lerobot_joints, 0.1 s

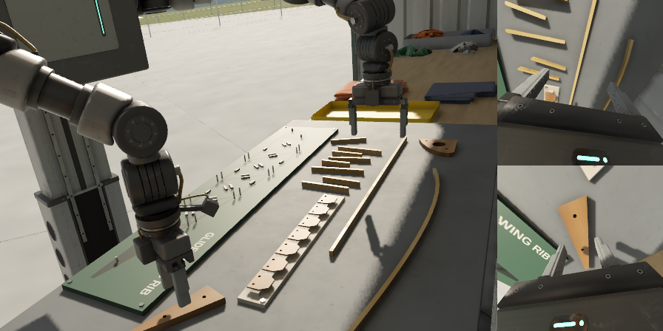R joints 82 3 -124 69 -55 4 -102, 551 -95 55, -1 0 -100, 99 -15 -1, 53. L joints 88 52 -117 66 -64 10 34, 540 545 141, -1 0 -100, 95 30 -1, 110. Torso joints 908. Base. Camera 1123 -373 498, -72 60 -36, 67 73 -13
{"right_j1.pos": 81.7, "right_j2.pos": 3.5, "right_j3.pos": -123.9, "right_j4.pos": 69.0, "right_j5.pos": -55.0, "right_j6.pos": 4.3, "right_j7.pos": -102.1, "right_grip.pos": 49, "left_j1.pos": 88.3, "left_j2.pos": 52.1, "left_j3.pos": -116.9, "left_j4.pos": 65.5, "left_j5.pos": -63.8, "left_j6.pos": 10.5, "left_j7.pos": 33.6, "left_grip.pos": 100, "t1.pos": 908.3, "forward.pos": 0.0, "left.pos": 0.0, "turn_left.pos": 0.0}

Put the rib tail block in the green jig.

{"right_j1.pos": 81.5, "right_j2.pos": 3.5, "right_j3.pos": -123.8, "right_j4.pos": 68.7, "right_j5.pos": -54.9, "right_j6.pos": 4.0, "right_j7.pos": -101.7, "right_grip.pos": 49, "left_j1.pos": 88.3, "left_j2.pos": 52.1, "left_j3.pos": -116.9, "left_j4.pos": 65.5, "left_j5.pos": -63.8, "left_j6.pos": 10.5, "left_j7.pos": 33.6, "left_grip.pos": 100, "t1.pos": 908.3, "forward.pos": 0.0, "left.pos": 0.0, "turn_left.pos": 0.0}
